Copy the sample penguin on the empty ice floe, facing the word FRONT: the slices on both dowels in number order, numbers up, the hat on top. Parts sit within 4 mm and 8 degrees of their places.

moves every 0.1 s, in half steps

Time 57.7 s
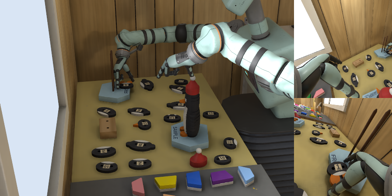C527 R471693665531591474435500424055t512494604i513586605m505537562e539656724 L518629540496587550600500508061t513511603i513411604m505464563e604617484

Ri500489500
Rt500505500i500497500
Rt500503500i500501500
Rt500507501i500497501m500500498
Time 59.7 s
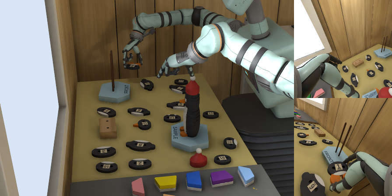C527 R481678687518592464412499453044t513501604i513579606m505537553e559641741 L519629541496587550600500508061t513511603i513411604m505464563e604617484

R499450530500528498500
R478434493500526500500
R467424469500530500500
R469428465500536500500
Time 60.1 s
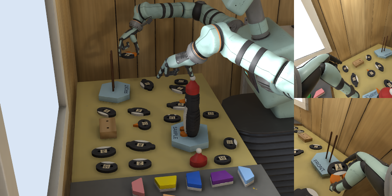C527 R475664684511591461404500474044t513501604i513579606m505537553e559634740 L518629540496587550600500508061t513511603i513411604m505464563e604617484

R475438469500544500500
R481444474500548500500
R483452476500548500500
R485456476500548500500
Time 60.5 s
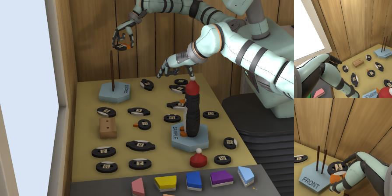C527 R469653679497591460400501509044t513501604i513579606m505537553e554631737 L518629540496587550600500508061t513511603i513411604m505464563e604617484

R485456476500550502500
R485454476500552502500
R485454474500552500500
R487460472500552500500
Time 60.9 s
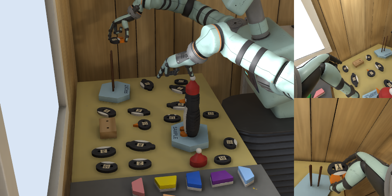C527 R465644673482591464411501546044t513501604i513579606m505537553e546627731 L518629540496587550600500508061t513511603i513411604m505464563e604617484

R487466470500550502500
R491478472500538502500
R494492478500524500500
R498498488
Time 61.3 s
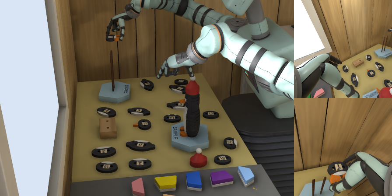C527 R462640668473591469425500566044t513501604i513579606m505537553e537623722 L518629540496587550600500508061t513511603i513411604m505464563e604617484

hold
hold
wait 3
Rt502510501m500501499
hold
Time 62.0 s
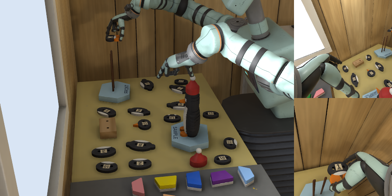C527 R462641668473591470425500566044t513501605i513579606m505537553e537623722 L518629540496587550600500508061t513511603i513411604m505464563e604617484

R504498498
R504504486
R505512472t500511501
R505520458500498500500
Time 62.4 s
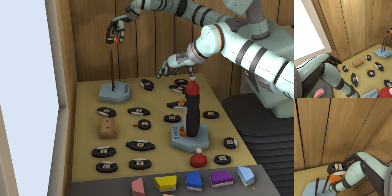C527 R462642665473591470425500566045t514501605i513578606m505538552e535624720 L518629540496587550600500508061t513511603i513411604m505464563e604617484

R505524452500496500500
R505522462
R504518478
R502514492
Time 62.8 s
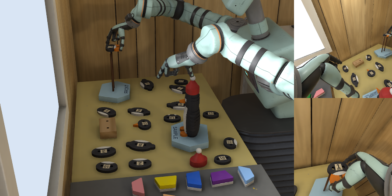C527 R463648657474591469424500565045t514501605i513578606m505538552e532626716 L518629540496587550600500508061t513511603i513411604m505464563e604617484

R502516498
R502524500t499511500
R502532502
R502546502
